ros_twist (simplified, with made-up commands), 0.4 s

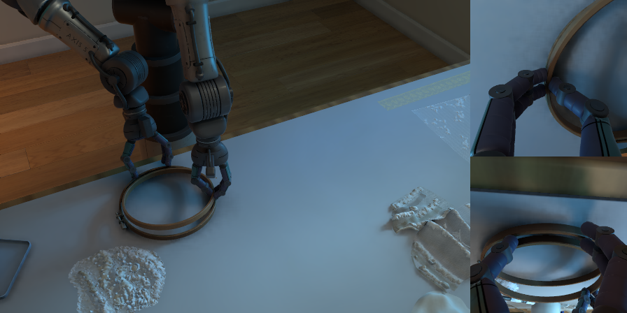R 323 137 19, 22 26 -94, -81 59 -3, 50, tips 0 -31 97, 8 30 97, -8 31 97. L 355 268 33, 11 8 -99, 32 -95 -4, 0, tips 0 5 95, 8 -5 96, -8 -5 96. Camera 880 485 625, -70 -24 -67, -33 95 0

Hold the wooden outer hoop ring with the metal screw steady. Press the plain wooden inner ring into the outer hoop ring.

right_twist: {linear: {x: 0.000, y: 0.000, z: 0.000}, angular: {x: 0.00, y: 0.00, z: 0.00}}
right_gripper: {position: 0.048}
right_thumb: {thumb_x: 0.000, thumb_y: -0.002, thumb_z: -0.003}
right_index: {index_x: 0.000, index_y: 0.000, index_z: 0.000}
right_middle: {middle_x: 0.000, middle_y: 0.000, middle_z: 0.000}
left_twist: {linear: {x: -0.008, y: -0.010, z: -0.012}, angular: {x: -0.03, y: 0.03, z: 0.00}}
left_gripper: {position: 0.000}
left_thumb: {thumb_x: 0.000, thumb_y: 0.000, thumb_z: 0.000}
left_index: {index_x: 0.000, index_y: 0.000, index_z: 0.000}
left_middle: {middle_x: 0.000, middle_y: 0.000, middle_z: 0.000}
